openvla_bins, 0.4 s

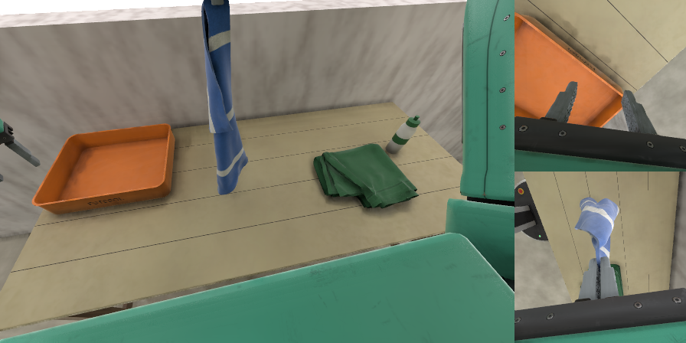R -71 -307 340, 0 62 79, -20 -77 60, 3. L -565 -8 457, 0 61 79, -76 52 -40, 60. Base. Head -12 52. Camera 657, 0 -61 -79

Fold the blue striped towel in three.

128 128 128 128 128 128 2 128 128 128 128 128 128 140 128 128 128 128 128
